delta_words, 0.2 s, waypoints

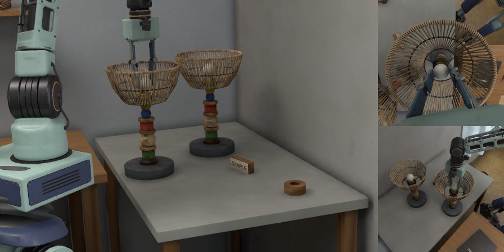R -150 313 1886, 0 100 -1, -85 0 -52, 43. Base. Camera 1350, -1 24 97, 100 4 0

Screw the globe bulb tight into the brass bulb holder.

R right 1 up 1 away 1 cw 8 close 3 B500500500
